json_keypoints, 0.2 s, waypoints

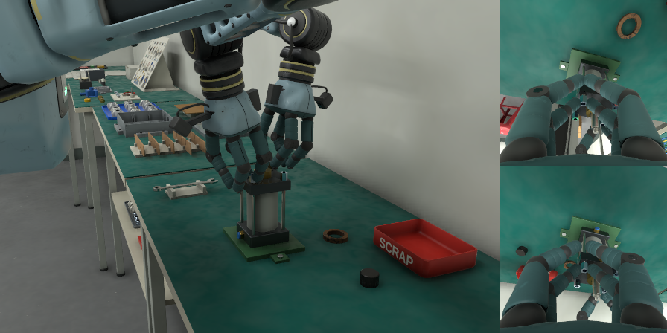R 363 -60 129, 22 6 -97, -26 96 0, 4, tips 18 -10 130, 19 10 129, -19 13 131, -19 -11 131. L 452 3 128, -22 -5 -97, 26 -97 -1, 0, tips 19 7 129, 19 -6 129, -19 -11 130, -19 11 130. Base. Camera 120 -714 359, 35 89 -29, 93 -36 -1
{"right": {"points": [336.9, -66.8, 245.5, 366.0, -71.5, 128.6, 359.8, -48.8, 128.5], "thumb": [18.4, -9.8, 130.2], "index": [18.6, 9.9, 129.2], "middle": [-18.6, 12.6, 130.8], "ring": [-18.6, -10.6, 130.8]}, "left": {"points": [479.0, 9.1, 245.2, 454.9, -6.9, 128.4, 449.7, 12.4, 128.5], "thumb": [18.9, 7.2, 128.8], "index": [18.6, -5.8, 128.6], "middle": [-18.6, -11.2, 130.4], "ring": [-18.6, 10.8, 129.8]}, "base": [0.0, 0.0, 0.000]}

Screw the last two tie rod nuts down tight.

{"right": {"points": [337.2, -43.4, 244.9, 360.7, -59.5, 127.9, 365.9, -40.2, 128.0], "thumb": [18.4, 1.0, 124.1], "index": [18.6, -7.0, 120.6], "middle": [-18.6, -9.0, 119.7], "ring": [-18.6, 10.5, 119.7]}, "left": {"points": [479.2, -13.8, 245.7, 450.3, -16.9, 128.8, 455.6, 2.4, 128.7], "thumb": [18.9, -4.8, 122.9], "index": [18.6, 12.2, 117.6], "middle": [-18.6, 13.8, 116.4], "ring": [-18.6, -12.2, 116.8]}}
